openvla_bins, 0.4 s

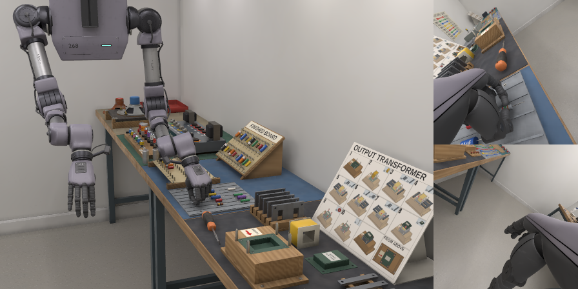R -392 187 1615, -2 96 26, 24 26 -94, 96, tips 15 -12 123, 26 105 124, 5 106 125, -16 106 122, -40 102 103. L -75 212 1870, -1 96 26, -54 -23 81, 0, tips 15 -37 108, 22 -55 109, 5 -44 69, -11 -41 62, -27 -38 56. Base. Camera 1516, 1 -96 -27

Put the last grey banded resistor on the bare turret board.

128 128 128 128 128 128 255 128 128 128 128 128 128 128 128 128 128 128 128 128 128 128 126 100 129 129 128 129 0 128 128 128 128 128 128 128 128 125 128 128 125 128 128 126 128 128 128
